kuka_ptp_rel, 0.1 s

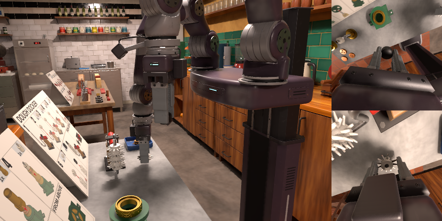R joints -29 38 48 82 1 12 44, 368 -20 48, 0 0 -100, -27 -96 0, 55. L joints 18 12 19 111 0 38 127, 382 293 282, 0 0 -100, -57 -82 0, 31. Torso joints 823. Base. Camera 519 760 420, -28 -93 -26, -96 29 -3

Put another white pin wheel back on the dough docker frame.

R: PTP_REL {A1 0.04, A2 -3.32, A3 -0.94, A4 2.00, A5 -0.02, A6 2.18, A7 -0.28}
R: GRIP(45.4)
L: GRIP(17.9)
